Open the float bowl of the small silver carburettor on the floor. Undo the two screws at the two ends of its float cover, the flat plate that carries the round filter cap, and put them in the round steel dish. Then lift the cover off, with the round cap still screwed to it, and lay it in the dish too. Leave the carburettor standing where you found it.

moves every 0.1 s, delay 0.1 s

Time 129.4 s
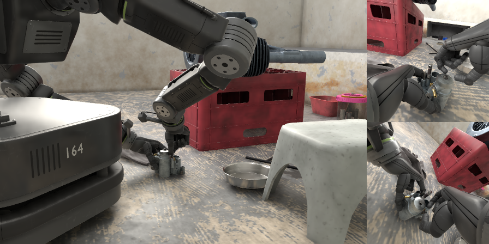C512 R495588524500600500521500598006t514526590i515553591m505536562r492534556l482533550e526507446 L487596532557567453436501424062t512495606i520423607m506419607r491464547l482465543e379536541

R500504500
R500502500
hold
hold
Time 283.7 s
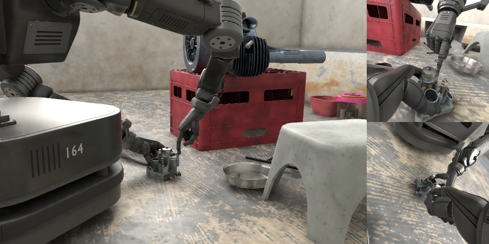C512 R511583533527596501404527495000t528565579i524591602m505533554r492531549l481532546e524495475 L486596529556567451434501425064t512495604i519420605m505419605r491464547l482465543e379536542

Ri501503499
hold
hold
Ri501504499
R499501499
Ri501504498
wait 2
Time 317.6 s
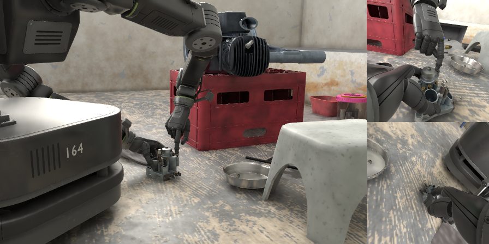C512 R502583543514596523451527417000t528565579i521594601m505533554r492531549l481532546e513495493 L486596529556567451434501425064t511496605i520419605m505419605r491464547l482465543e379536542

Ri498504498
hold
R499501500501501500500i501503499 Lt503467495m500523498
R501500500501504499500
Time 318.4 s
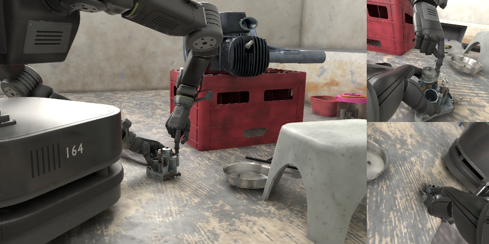C512 R503583542516596522446527420000t528565579i522596601m505533554r492531549l481532546e514495492 L486596529556567451434501425064t511495605i520419605m505419605r491464547l482465543e379536542

R517493488501548500500i502497501e519496475
R519496482501561500500i502497501e524495465
R517498477500565500500i501497501e525493459
R513499474500567500500e524493456 Lt504467495i499512501
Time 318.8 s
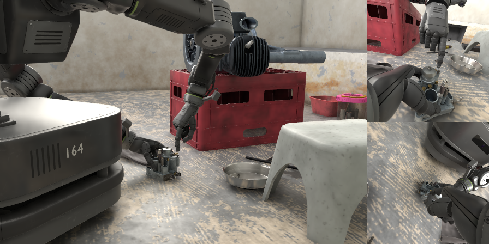C512 R509581538526596512412528461000t528565579i524594602m505533554r492531549l481532546e519493484 L486596529556567451433501425064t511495605i520419605m505419605r491464547l482465543e379536542

R508499472500567501500i500499500e522491454
R502499471501567501500e520487453
R497499470501566501500
R491499471501566500500
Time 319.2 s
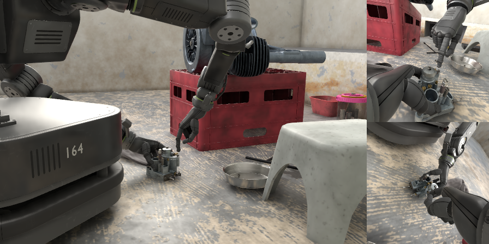C512 R511581528527596490411529534000t528565579i524592602m505533554r492531549l481532546e527490469 L486596529556567451433501425064t512495605i520419605m505419605r491464547l482465543e379536541

R484499474500566501500e508498461
R479499478500566501500e504510462
R476499482501565501500e501518465
R475499488501566500500e498521477
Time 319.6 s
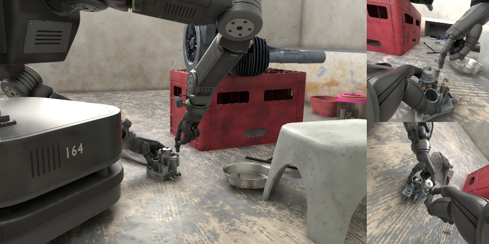C512 R506581518512596474460529587000t528565579i524592602m505533554r492531549l481532546e531488455 L486596529556567451433501425064t512495605i520419605m505419605r491464547l482465543e379536541

R473499493502566500500e495524490
R472501499502567500500e493526504
R472502503502565499500e491527517
R479502505501548499500e492520520
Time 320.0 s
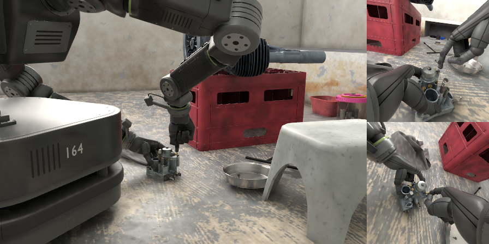C512 R496581516490596473532528590000t528565579i524592602m505533554r492531549l481532546e530495450 L486596529556567451433501425064t512495605i520419605m505419605r491464547l482465543e379536542

R489501503500527499500
hold
R499500500500502500500
hold
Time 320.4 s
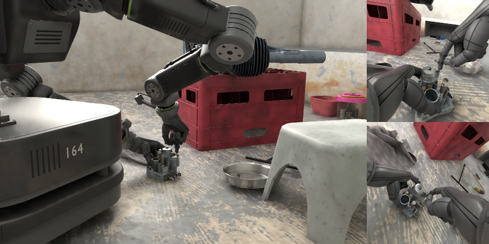C512 R492581517483596478560527575000t528565579i524592602m505533554r492531549l481532546e528500455 L486596529556567451433501425064t513495605i520419605m505419605r491464547l482465543e379536541

hold
R500501500
R500503500
R500504500
R500504499
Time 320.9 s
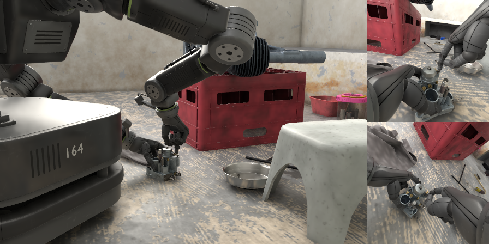C512 R492582517483596479560527575000t528565579i524592602m505533554r492531549l481532546e528500455 L486596529556567451433501425064t513495605i520419605m505419605r491464547l482465543e379536541

R500503500
hold
R500501501
hold
R501501501
hold
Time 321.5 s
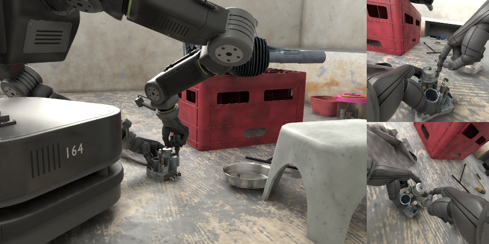C512 R492583517483596479560527575000t528565579i524592602m505533554r492531549l481532546e527501455 L486596529556567451433501425064t513495605i520419605m505419605r491464547l482465543e379536541

R501500501
R500500501i501501500
R500501501
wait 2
R499501499i501503499
hold
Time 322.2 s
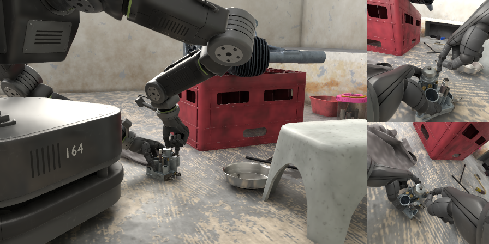C512 R492583518483596479560527576000t528565579i524590603m505533554r492531549l481532546e527501455 L486596529556567451434501425064t513495605i520419605m505419605r491464547l482465543e379536541

Ri501504499
hold
hold
R503502499499493500500
R506502497499485500500i501502499
